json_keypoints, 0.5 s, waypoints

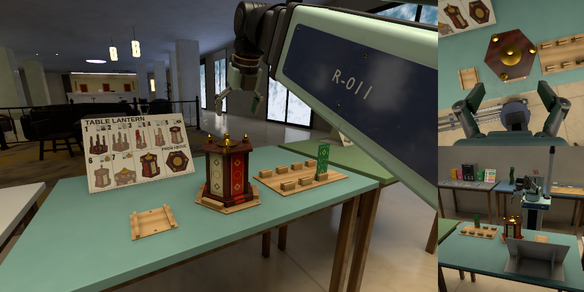R 605 -88 304, 43 -7 -90, -17 -98 0, 96. Camera 102 209 365, 87 -42 -26, -43 -90 -2
{"arm": {"points": [552.7, -79.6, 411.5, 614.9, -31.3, 303.9, 594.9, -145.6, 303.6]}}

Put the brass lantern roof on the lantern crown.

{"arm": {"points": [505.4, -71.7, 440.5, 567.4, -23.3, 332.8, 547.3, -137.6, 332.5]}}
